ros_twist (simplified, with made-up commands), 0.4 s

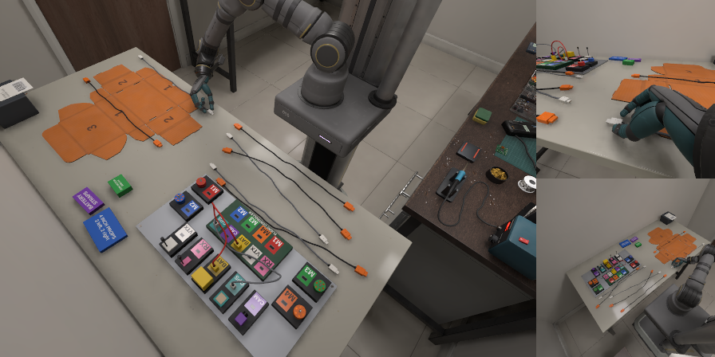R 296 -298 15, 12 70 -70, 99 -11 6, 9, tips 12 24 104, 13 55 105, 5 37 63. Base. Camera 747 357 696, -45 -36 -82, -67 74 5

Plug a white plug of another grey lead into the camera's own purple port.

twist: {linear: {x: -0.001, y: 0.003, z: -0.013}, angular: {x: 0.00, y: 0.00, z: 0.00}}
gripper: {position: 0.008}
thumb: {thumb_x: 0.000, thumb_y: 0.004, thumb_z: 0.002}
index: {index_x: 0.000, index_y: -0.006, index_z: 0.000}
middle: {middle_x: 0.000, middle_y: 0.000, middle_z: 0.000}
cmd_vel: {linear: {x: 0.000, y: 0.000}, angular: {z: 0.000}}
